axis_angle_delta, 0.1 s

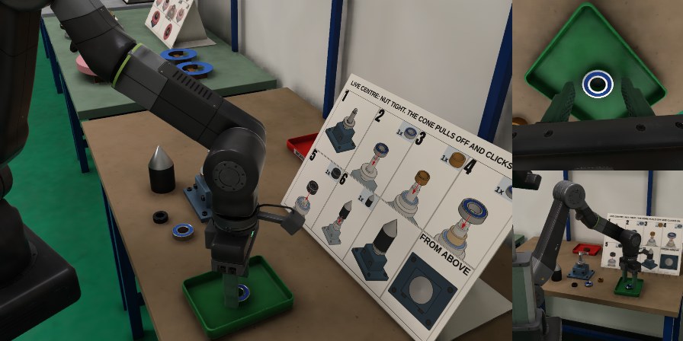R 278 -458 32, 0 0 -100, -86 -50 0, 58. Base. Camera -135 -875 595, 63 58 -51, 68 -74 0

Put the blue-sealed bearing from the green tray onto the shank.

position: 0.0 0.0 -1.2
base: 0.0 0.0 0.0
